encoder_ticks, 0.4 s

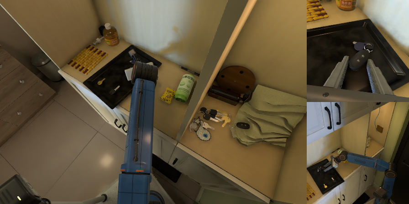R joints -47 0 87 21 48 150, 706 512 21, 27 69 -67, 93 -36 0, 47. Camera 453 26 636, 27 38 -88, 76 -64 -5
1509,2051,3044,2289,2598,3759,47

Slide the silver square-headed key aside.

1518,2005,3042,2271,2645,3777,47
